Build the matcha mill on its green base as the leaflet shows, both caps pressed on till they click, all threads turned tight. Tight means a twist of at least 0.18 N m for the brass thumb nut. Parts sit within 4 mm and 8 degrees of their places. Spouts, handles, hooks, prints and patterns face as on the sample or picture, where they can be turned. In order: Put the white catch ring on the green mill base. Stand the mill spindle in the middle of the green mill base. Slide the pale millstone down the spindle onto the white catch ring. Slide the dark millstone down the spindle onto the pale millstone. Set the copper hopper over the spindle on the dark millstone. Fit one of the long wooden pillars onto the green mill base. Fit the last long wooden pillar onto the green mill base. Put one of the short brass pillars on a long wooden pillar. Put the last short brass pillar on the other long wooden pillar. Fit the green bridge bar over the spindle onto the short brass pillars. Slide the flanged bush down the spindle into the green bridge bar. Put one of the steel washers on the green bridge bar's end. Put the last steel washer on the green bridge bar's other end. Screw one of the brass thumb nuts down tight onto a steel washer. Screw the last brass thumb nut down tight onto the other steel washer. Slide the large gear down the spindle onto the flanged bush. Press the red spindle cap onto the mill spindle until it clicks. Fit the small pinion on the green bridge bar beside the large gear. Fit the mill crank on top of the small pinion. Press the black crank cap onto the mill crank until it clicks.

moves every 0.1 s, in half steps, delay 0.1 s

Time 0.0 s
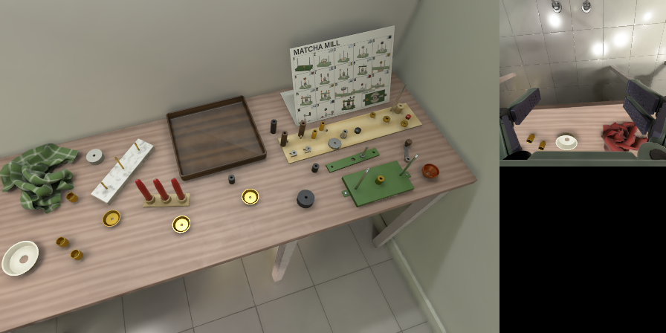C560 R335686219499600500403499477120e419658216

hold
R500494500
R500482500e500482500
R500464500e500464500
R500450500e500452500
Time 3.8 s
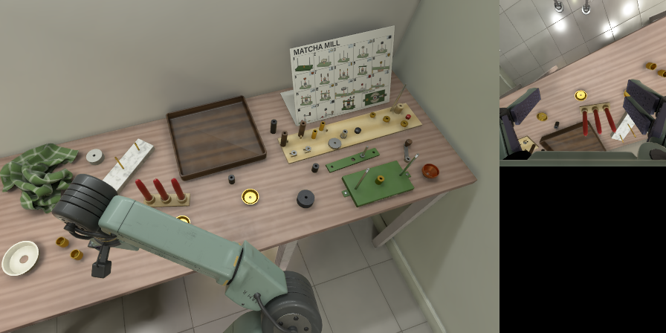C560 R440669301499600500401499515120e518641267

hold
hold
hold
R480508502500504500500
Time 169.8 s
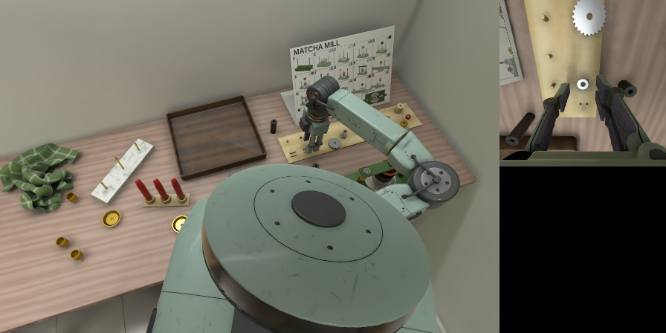C560 R553723407500600500531500405041e605660334

R500526500501502502500
hold
R500506500500500500500
hold
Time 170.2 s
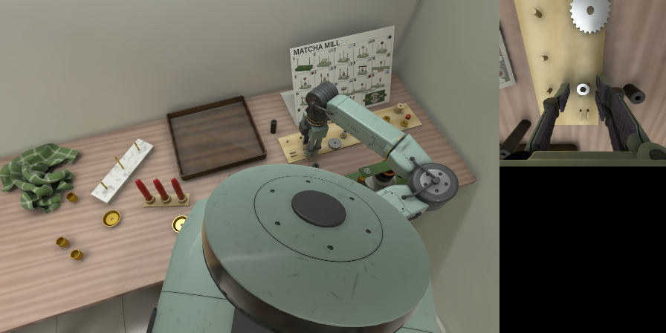C560 R553727407500600500530500405041e606663334

R500500500500500500474
hold
hold
hold
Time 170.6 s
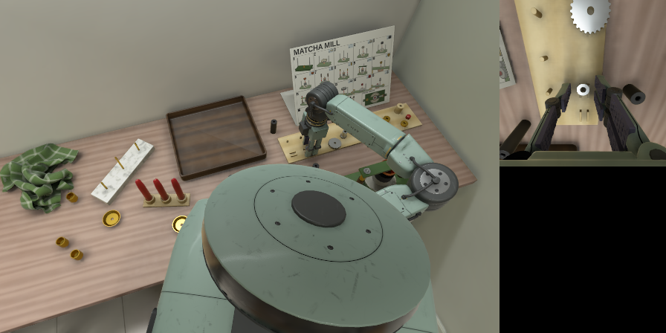C560 R553727407500600500531500405034e606663334

hold
hold
hold
hold
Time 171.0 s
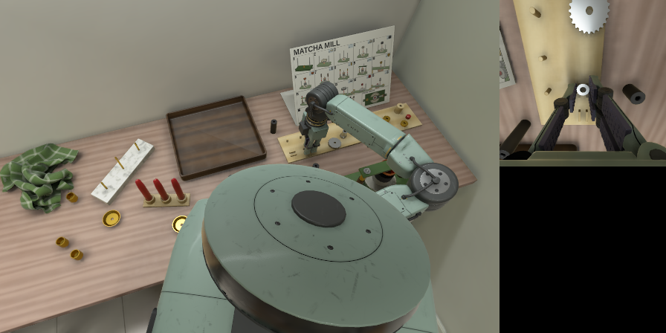C560 R553728407500600500531500405019e606663334

R500500500500500500495
hold
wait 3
R500482500
R499460498
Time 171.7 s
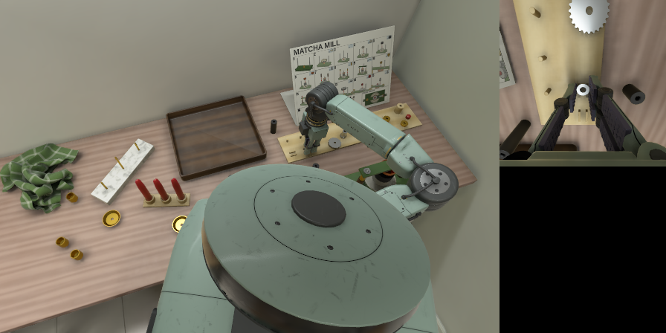C560 R553728407500600500531500405019e606663334

R498430492500498500500
R496412484500496500500
R493404476500494500500
R493400472499494498500
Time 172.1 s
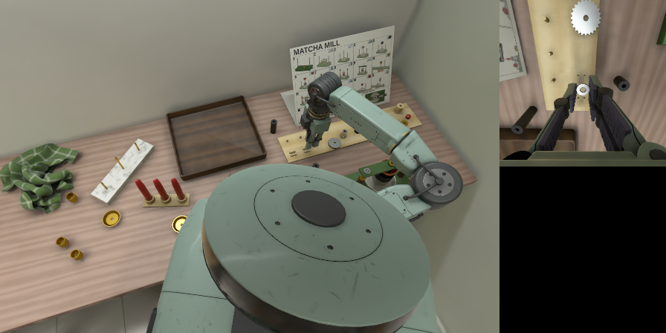C560 R553717406500600500532500405019e605657331

R492400470497494499500e491464480
R490400471498494501500
R493404472498494501500
R494408473
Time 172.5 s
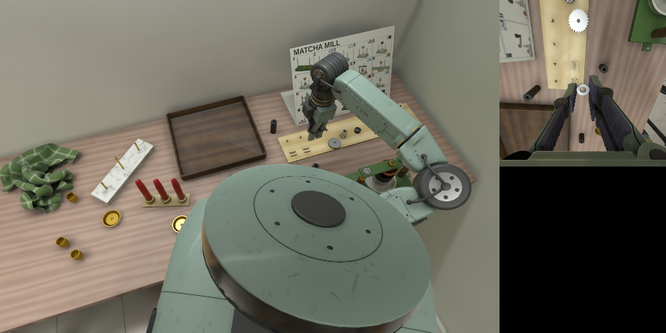C560 R550694399500600500536500407019e602649327

R493426479499496498500
R495452487499496498500
R499476494
hold
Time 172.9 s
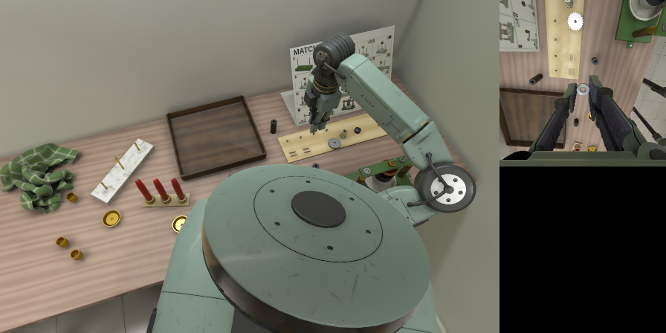C560 R549679395501600500539500408019e599642324

hold
hold
Re507514508
Re511528519
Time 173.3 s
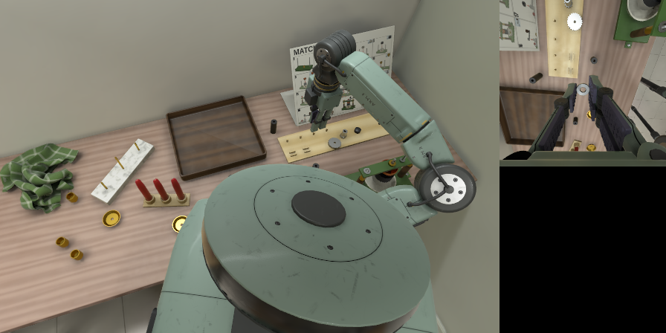C560 R549678395501600500539500408019e599642324

hold
hold
hold
hold
B500497500
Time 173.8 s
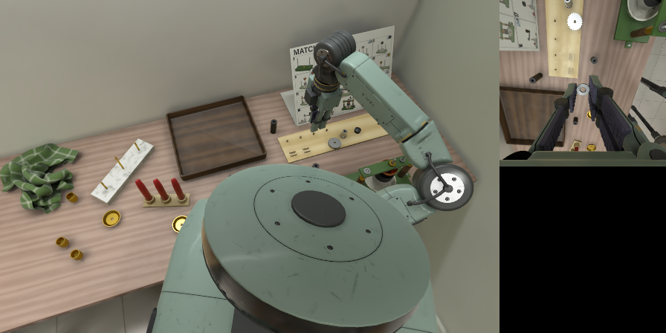C560 R549678395501600500539500408019e601645327

B499492500
B499486500
B499481500
B499476500
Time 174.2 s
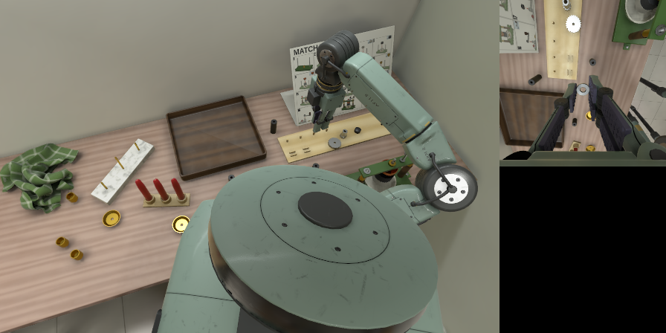C560 R552678394501600500539500408019e603645326

B498472500
B498468500
B498464500
B498461500
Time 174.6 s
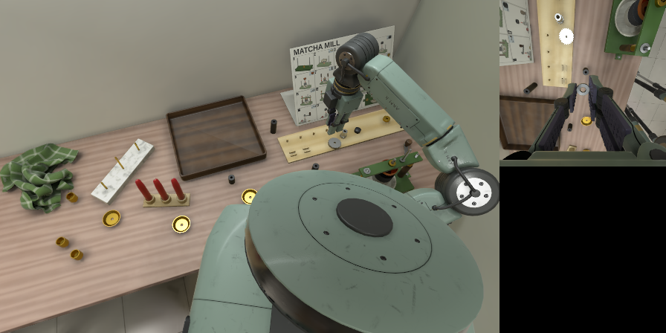C560 R563678392501600500539500408019e614645324

B497458500
B497456500
B497455500
B498456500
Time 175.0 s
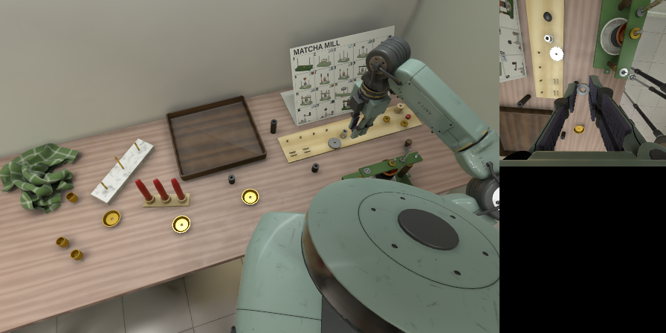C560 R580678388501600500539500408019e631645320

B498455500
B498456500
B497456500
B497458500
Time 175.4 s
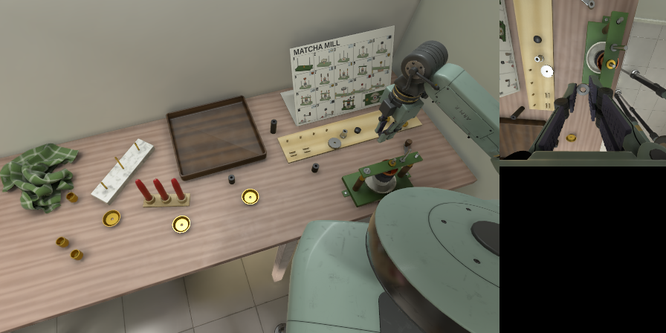C560 R596678385501600500539500408019e649645317

B497462500
B498465500
B498469500
B499472500
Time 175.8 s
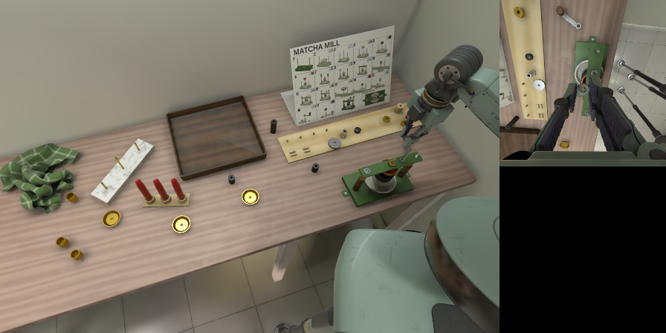C560 R614678381500600500539500408019e665645313

B499477500
B499482500
B499487500
B499492500
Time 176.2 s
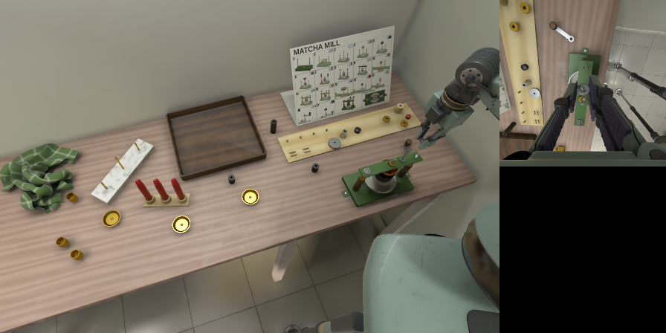C560 R624678379500600500539500408019e675645311

hold
hold
hold
hold
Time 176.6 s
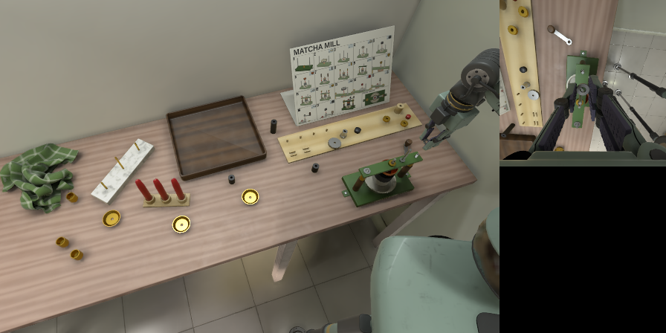C560 R626678379500600500539500408019e677645311

hold
R496514500
R491528500
R489536501
R492534502501500502500
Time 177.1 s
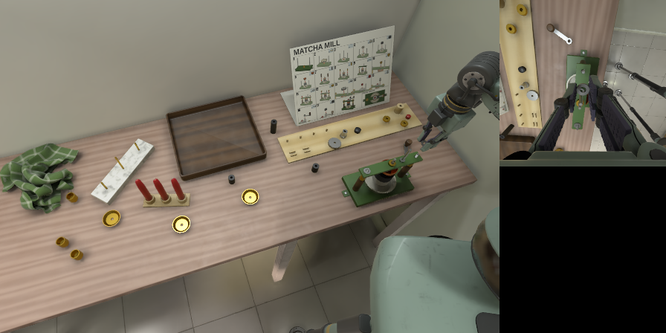C560 R625680379501600500539500408019e677646311

R496522500
hold
hold
R500500500
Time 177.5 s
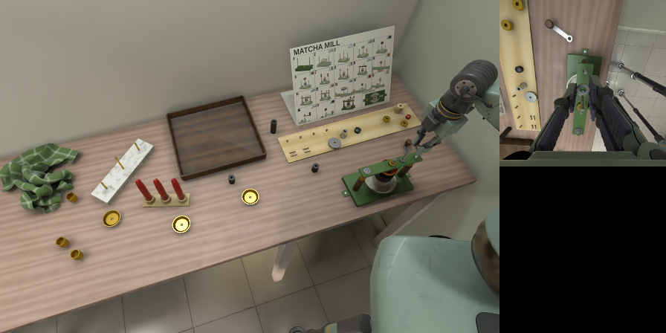C560 R624685379500600500539500408019e678648311

R503502501
R514516501
R524530502
R523540503498500501500
R511540503
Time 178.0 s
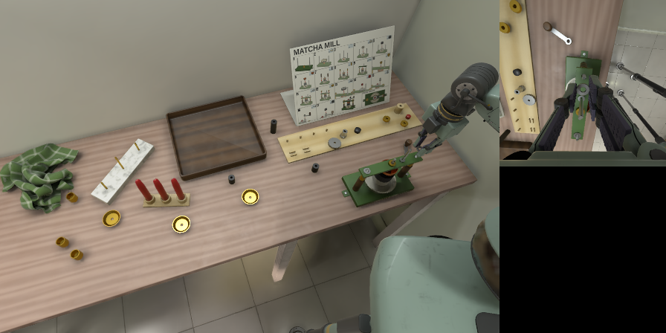C560 R626688379500600500539500408019e679650310

R503534501
R500522500
R500510500
hold
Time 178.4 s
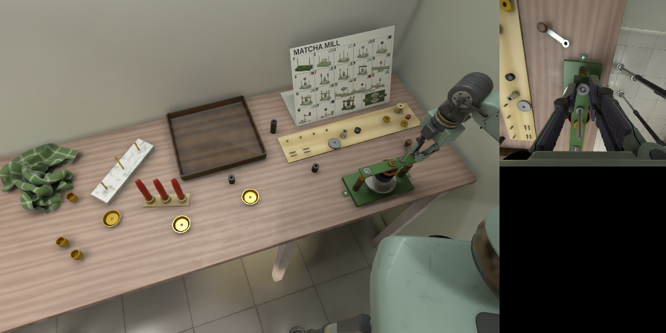C560 R628695380500600500539500408019e681653309

hold
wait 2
R500504500
R500508500
R500510500
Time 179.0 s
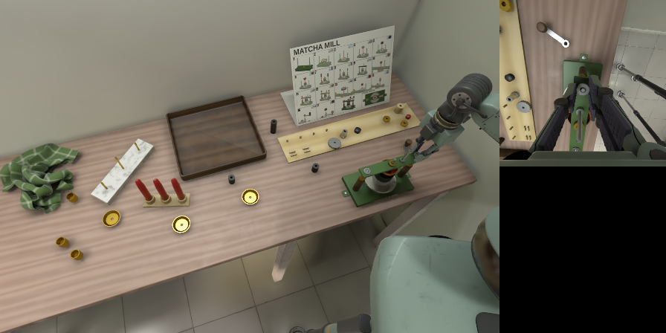C560 R628696380500600500539500408019e681653309

R500510500
hold
hold
hold
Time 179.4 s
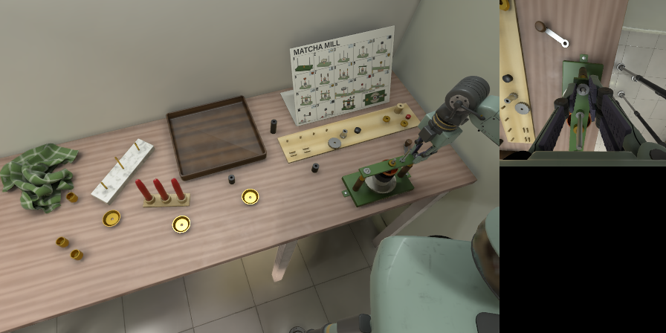C560 R628697380500600500539500408019e681654309

R500500500500500500510
hold
hold
hold
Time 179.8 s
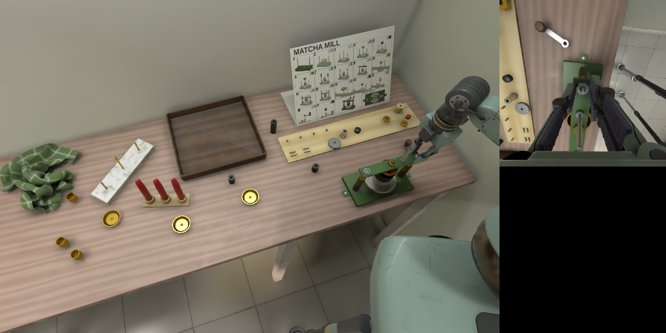C560 R628697380500600500539500408026e681654309

hold
hold
R500480500
R500460504500498500500
R499456531500488500500
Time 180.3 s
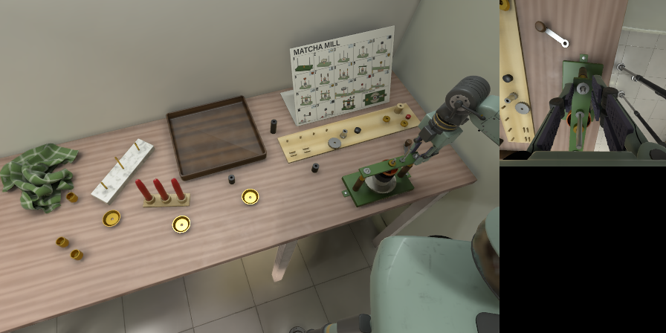C560 R628696380500600500539500408029e681653309

R501470562500478500518e482498557
R501500587500472500500e479516576
R502528596500468500500
R501548594502468499500
